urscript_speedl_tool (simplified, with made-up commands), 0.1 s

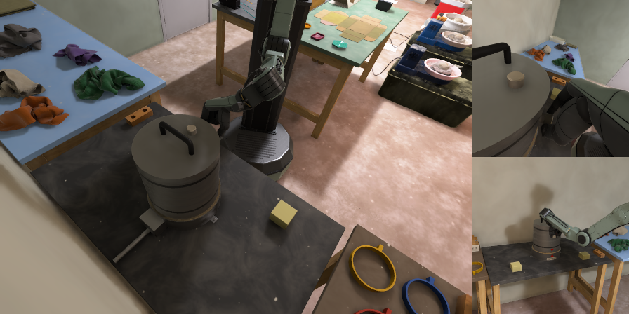R -38 582 565, -22 94 -25, -75 1 66, 11, tips 19 35 148, 21 75 150, 8 54 76, -13 51 67. Base. Camera 816, 6 78 63, 100 -8 0

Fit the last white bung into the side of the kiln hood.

speedl(in_tool([0.017, 0.000, 0.009, 0.00, 0.00, 0.00]), a=5)
rq_move(255)
set_thumb([0.000, 0.000, 0.000])
set_index([0.000, 0.000, 0.000])
set_middle([0.000, 0.000, 0.000])
set_ring([0.000, 0.000, 0.000])
set_base([0.000, 0.000, 0.00])
